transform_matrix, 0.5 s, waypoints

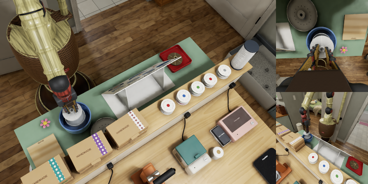R 507 -131 964, 1 0 -100, -12 -99 0, 22. Base. Camera 1018 -250 2114, -29 35 -89, 65 75 8
matrix: 0.993 -0.118 0.009 0.507 -0.118 -0.993 0.001 -0.131 0.009 -0.002 -1.000 0.964; gripper: 0.022
base: 0.000 0.000 0.000

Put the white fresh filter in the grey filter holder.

matrix: 0.994 -0.113 0.011 0.509 -0.113 -0.994 0.000 -0.128 0.011 -0.001 -1.000 0.953; gripper: 0.000
base: 0.000 0.001 0.000
